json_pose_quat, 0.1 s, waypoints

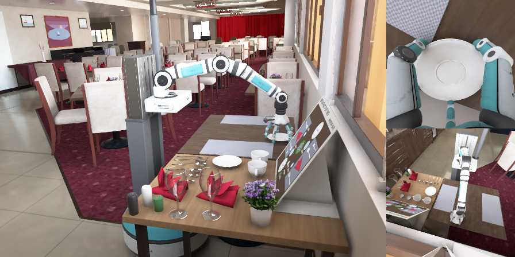R 752 102 19, 0 0 -100, 40 92 0, 140, tips 0 -80 147, 74 -24 147, 45 62 147, -46 63 147, -75 -24 147. Base. Camera 765 -1757 659, -28 91 -30, 96 28 -4
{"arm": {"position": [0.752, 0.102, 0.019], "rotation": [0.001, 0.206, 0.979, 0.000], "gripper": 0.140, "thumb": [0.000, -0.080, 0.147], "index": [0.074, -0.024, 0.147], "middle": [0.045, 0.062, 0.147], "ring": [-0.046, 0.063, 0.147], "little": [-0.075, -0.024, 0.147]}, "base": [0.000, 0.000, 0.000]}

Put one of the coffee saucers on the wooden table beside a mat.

{"arm": {"position": [0.752, 0.102, 0.020], "rotation": [-0.005, 0.201, 0.979, 0.004], "gripper": 0.147, "thumb": [0.000, -0.084, 0.147], "index": [0.078, -0.025, 0.147], "middle": [0.048, 0.065, 0.147], "ring": [-0.049, 0.067, 0.147], "little": [-0.079, -0.025, 0.147]}}
